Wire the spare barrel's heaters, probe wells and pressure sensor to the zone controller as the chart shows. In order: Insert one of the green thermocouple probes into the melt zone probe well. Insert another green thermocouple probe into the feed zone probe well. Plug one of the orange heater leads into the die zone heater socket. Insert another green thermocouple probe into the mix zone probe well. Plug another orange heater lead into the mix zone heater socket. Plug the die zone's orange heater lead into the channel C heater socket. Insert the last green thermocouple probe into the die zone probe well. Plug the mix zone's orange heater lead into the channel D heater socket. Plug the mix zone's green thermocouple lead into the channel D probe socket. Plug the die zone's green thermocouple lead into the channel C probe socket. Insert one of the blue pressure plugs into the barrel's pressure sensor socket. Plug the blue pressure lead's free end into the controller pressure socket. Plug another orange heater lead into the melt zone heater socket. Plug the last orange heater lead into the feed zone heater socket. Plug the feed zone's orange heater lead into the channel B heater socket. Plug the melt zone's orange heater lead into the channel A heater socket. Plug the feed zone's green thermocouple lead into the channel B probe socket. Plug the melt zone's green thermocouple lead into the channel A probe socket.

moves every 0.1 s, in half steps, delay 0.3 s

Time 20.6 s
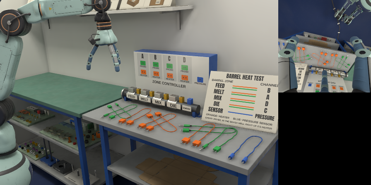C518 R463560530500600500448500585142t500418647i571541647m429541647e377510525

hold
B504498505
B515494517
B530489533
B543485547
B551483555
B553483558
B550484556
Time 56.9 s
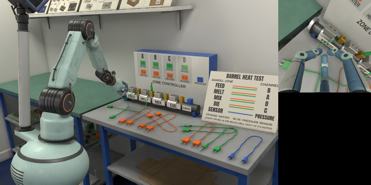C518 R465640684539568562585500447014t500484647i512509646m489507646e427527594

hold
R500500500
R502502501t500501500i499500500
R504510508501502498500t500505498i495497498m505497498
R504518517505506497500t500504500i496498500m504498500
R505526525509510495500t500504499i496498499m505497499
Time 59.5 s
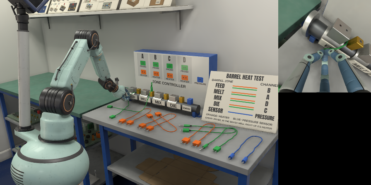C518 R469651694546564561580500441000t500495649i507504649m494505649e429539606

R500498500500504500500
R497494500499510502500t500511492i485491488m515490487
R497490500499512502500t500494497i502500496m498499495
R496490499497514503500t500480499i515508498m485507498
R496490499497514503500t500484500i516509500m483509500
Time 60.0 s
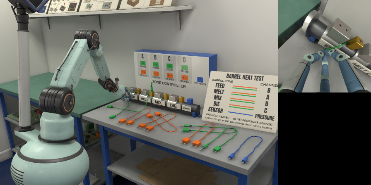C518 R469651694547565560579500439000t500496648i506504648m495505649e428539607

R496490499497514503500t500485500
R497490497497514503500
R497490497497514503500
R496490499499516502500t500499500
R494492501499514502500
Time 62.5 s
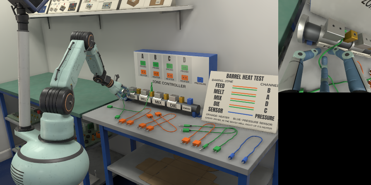C518 R467649694559571539555500417017t500482646i514508647m486508647e422541610

Ri495497500m505497500
Rt500505500i495497499m505497499
Rt500505500i495498499
Rt500505500i495497499m506497499
Rt500506499i494497499
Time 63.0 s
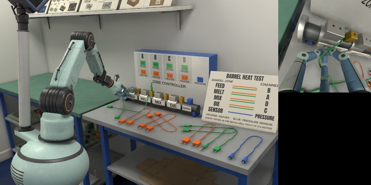C518 R467649694559571539556500417003t500489646i508504647m493504647e422541610

Rt500506499i494497499m507497499
Rt500507499i493497498
Ri495497497m506497497
Rt500510495i487493493m514492492
Rt500516491i479488487m521487486
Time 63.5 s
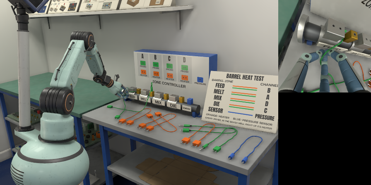C518 R467649694559571539556500417000t500492648i507503649m494503649e422541610

Rt500519488i475485482m526485481
hold
Rm525485481
hold
hold
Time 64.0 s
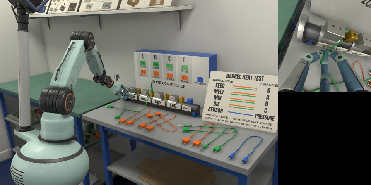C518 R467649694559571539556500417000t500495648i505503649m495504649e422541610

R501494498
R502486494500500497500
R503476487498498496500
R504466483499496494500
R505460481498494493500
R505458481498494493500
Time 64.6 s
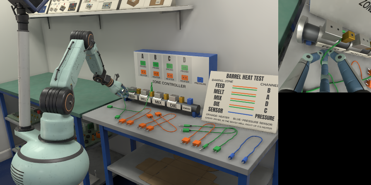C518 R468646693560570539556498417000t500495648i505503649m495504649e422539608

R504458480498496493500
R502458478499498494500
R500458479
R497456479500500497500
R495456481501500496500
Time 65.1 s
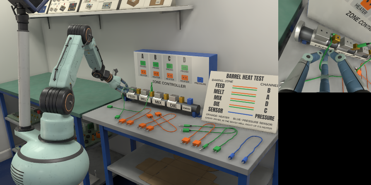C518 R469634688562567541560494420000t500494648i506503649m495504649e421530601

R495458481
R494458479501500498500
R491458479
R487458478
R484462479
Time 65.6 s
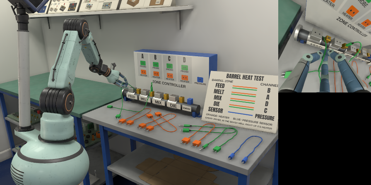C518 R468623682563565542560494420000t500495648i506503649m495504649e419523592

R484464479
R484468482
R487474487
R492484491
R497492495
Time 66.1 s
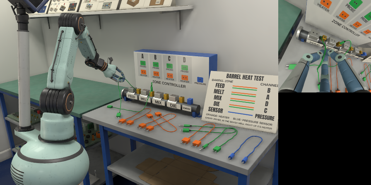C518 R464612677563565542560494420000t500495648i506503649m495504649e417516583

hold
hold
hold
R497496497
R495490493
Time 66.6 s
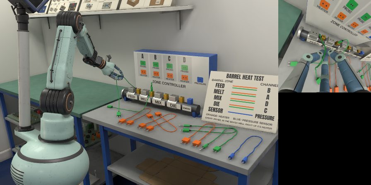C518 R463610675564565542560494420000t500495648i506503649m495504649e416515581

R490480487
R486474483499500502500
R485470480497500503500
R484472479496500505500
R481476476496500505500
R478482474496500505500
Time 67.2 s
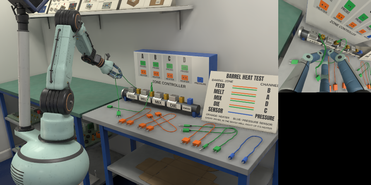C518 R460605672563565542560493420000t500495648i506503649m495504649e415512575

R476488472496500505500
R476490472496500507500
R475492471496500507500
R475494471495500506500
R475496471494500508500
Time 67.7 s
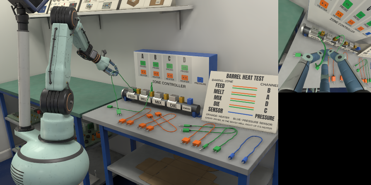C518 R454600665560569540560494420000t500495648i506503649m495504649e413509566

R475498471495500509500
R475502471495502509500
R475506471492502509500
R473508473492500509500
R475510471494500510500
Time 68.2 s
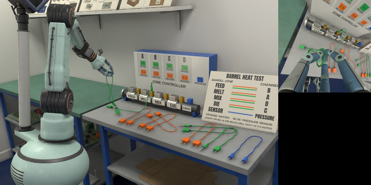C518 R448599658555574537561495421000t500495648i506503649m495504649e412507560

R475510471494500510500
R476512472494500508500
R476518475494500508500
R477522478495500509500
R477524481495500509500
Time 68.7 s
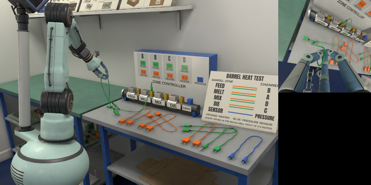C518 R440602649548581532561495421000t500495648i506503649m495504649e412506554

R477528481494500508500
R479528482494500508500
R483526483496500507500
R486520486498500506500
R491512492496500505500
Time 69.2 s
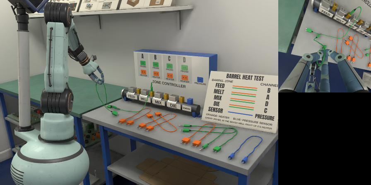C518 R434608644543586528561495421000t500495648i506503649m495504649e412506554

R495506496
hold
hold
hold
R492512506499500502500
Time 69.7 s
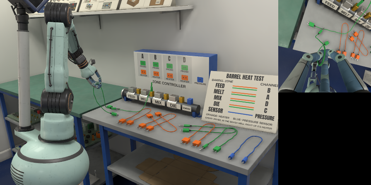C518 R431612641539588526561496421000t500495648i506503649m495504649e412506554

R483524511497500503500
R473538517496500507500
R466546521495500509500
R464550525495500509500
R465550523495500509500
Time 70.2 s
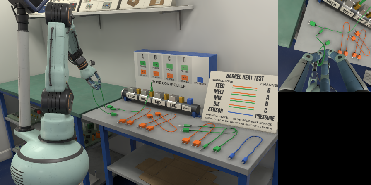C518 R428616642538589524561496421000t500495648i506503649m495504649e412507559

R471552522495498509500
R474554525495498509500
R477554525495500509500
R478556526495500509500
R479556525495500509500
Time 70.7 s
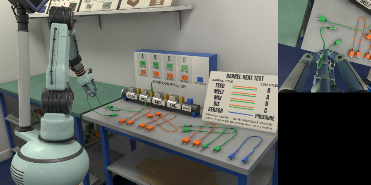C518 R419630648530593520562497421000t500495648i506503649m495504649e410512575

R481554523495500509500i476486482
R486540517t500508493i485491488m515491488
R490526512499500504500t500490498i504502495m496502495
R495514506t500477500i518510498m482510497
Rt500481500i518511499m482511499
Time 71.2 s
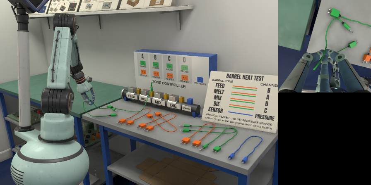C518 R414645655523596515562497421000t500495648i506503649m495504649e409519589

Rt500487500m485509501
hold
hold
hold
hold
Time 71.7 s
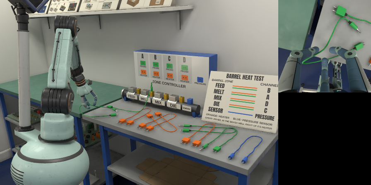C518 R413647656522596515562498421038t500472646i523513646m477513646e409520591

hold
hold
hold
R500498500
R503494500
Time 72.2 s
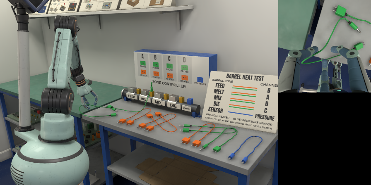C518 R413647656522596515562498421041t500471646i524514646m476514646e409520591

R513478503
R523460506
R530448507
R530446507
R528454507
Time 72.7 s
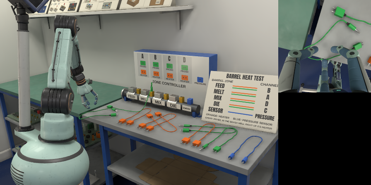C518 R414645656522596515562498421041t500471646i524514646m476514646e409519589

R520468504
R510482503
hold
hold
hold
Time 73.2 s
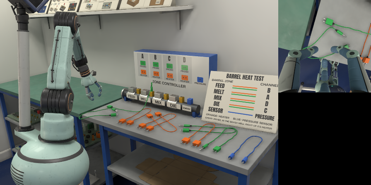C518 R421632658521597515562498421041t500471646i524514646m476514646e412515582

R510502503504494495500
R525506505509488489500
R538508508516476484500t500503499i495498498m505497498
R544508510522462480500t500499500i500501500m500499500
R538508511525452482500t500504499i495497498m505497498
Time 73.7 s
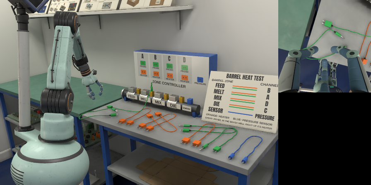C518 R424633659524595518565498424041t500471646i524514646m476514646e412515582

R532510509522448490500t500501501i501500501m499500501
R525510508517452496500t500503499i496497499m504498499
R522508505512458502500t500499500i502501501m498501501
R520508507507456504500t500501500i500500501m501500500
R523510506501452506500t500504499i496498499m504498499
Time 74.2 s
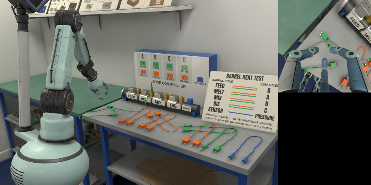C518 R433635662523587544588501453034t500474646i521512645m478512646e415514578

R525510508495450506500t500500501i499500500m501500500
R525510505487450503500i501501501m498501501
R523514504483450499500
R523516506475448495500i502501501
R526520506468444489500
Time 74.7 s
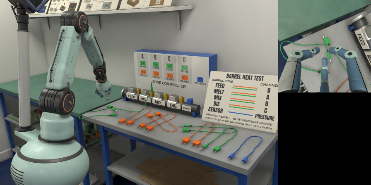C518 R439638664495587549600506499031t500475646i520512646m480512646e423517580

R526522506461444481500
R526524506459448474500
R525528508460456469500
R521532510465464470500
R514530509474476478500
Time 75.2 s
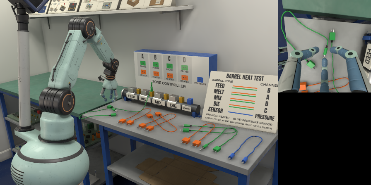C518 R444643665488597520591503542035t500475647i522513647m478513646e428523589

R508526506486488488500
R503514503494496495500
hold
hold
R496512505
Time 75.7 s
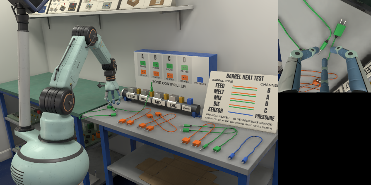C518 R449650666504600494579500562035t500475647i522513647m478513646e427534603

R495524509
R495532509500502500500
R495534506
R497526503
R500518500t500505500i496497500m504498500
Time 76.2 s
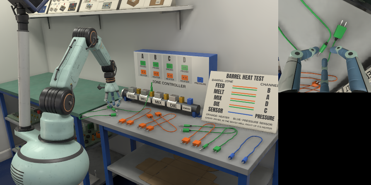C518 R448655667504600494579500561035t500475647i522513647m478513646e427537605

R501510498
Rt500505500i495497500m504498500
R500504500t500505500i495497500m504498500
R500506500t500505500i495497500m504498500
R498506499t500505500i495497500m504497500
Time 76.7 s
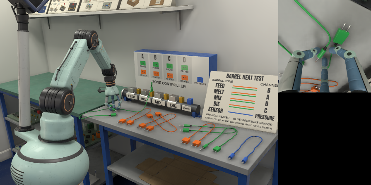C518 R448659668504600494579500561026t500479647i518511647m481511646e428539607

R500508497t500501500i495497500m504497500
R500510497i500499500m505497500
Rm505497499
R500510497m506496499
R500510497
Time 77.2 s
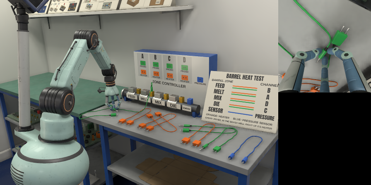C518 R448659668505600495579499561018t500483647i514508647m486509647e428539607

Rm505495499
Rm505495499
R500508497t500503499i499499500m502497498
R500504497t500513494i486492493m515489490
R500494497t500523487i474485482m526483478
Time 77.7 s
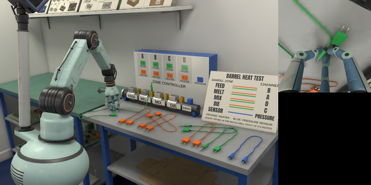C518 R448659668505600495579499561016t500482647i515509646m490508648e428539607

R501484498t500529482i469481474m532479470
R500478500i474483477m527480474
R500478500m526480474
R500486500
hold
